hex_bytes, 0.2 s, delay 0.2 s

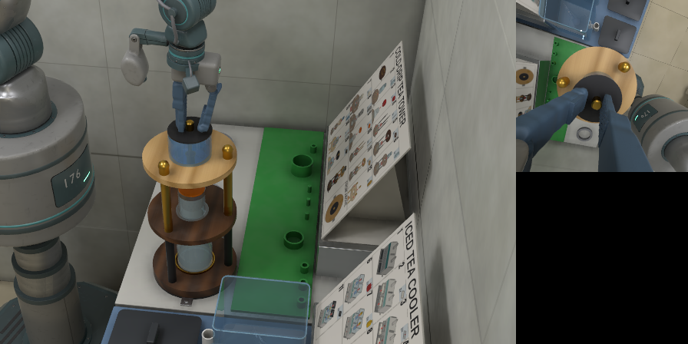R -122 823 1169, -6 100 0, -99 -6 11, 25. Base. Camera 1213, 1 63 78, 100 -2 0

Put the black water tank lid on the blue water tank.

84B8286DD800800800B98800800800
